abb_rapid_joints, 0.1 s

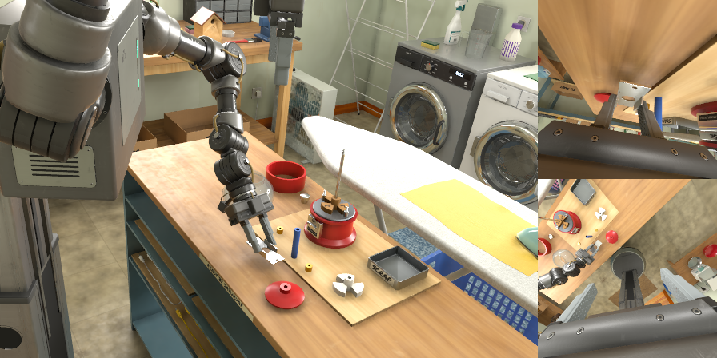R joints 160 9 -124 114 -40 56 -161, 379 -77 579, 0 0 -100, 0 -100 0, 110. L joints 58 46 -123 111 11 -25 -120, 415 156 49, 40 -58 -71, 82 57 0, 37. Torso joints 869. Base. Camera 283 -896 828, 11 87 -49, 99 -7 8
T_ROB_R: MoveAbsJ [160.5,9.1,-123.5,113.5,-40.1,56.0,-160.7], vmax, fine, tool0;
T_ROB_R: g_MoveTo 110.0;
T_ROB_L: MoveAbsJ [58.4,46.2,-123.1,111.3,10.9,-25.2,-119.9], vmax, fine, tool0;
T_ROB_L: g_MoveTo 37.3;
Set_torso [868.9];
Set_base [0.0,0.0,0.0];

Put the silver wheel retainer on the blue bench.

T_ROB_R: MoveAbsJ [160.4,9.1,-123.5,113.6,-40.1,55.9,-160.6], vmax, fine, tool0;
T_ROB_L: MoveAbsJ [56.7,45.4,-123.1,109.4,12.4,-24.5,-120.8], vmax, fine, tool0;
T_ROB_L: g_MoveTo 32.0;
Set_base [-0.1,0.0,0.0];
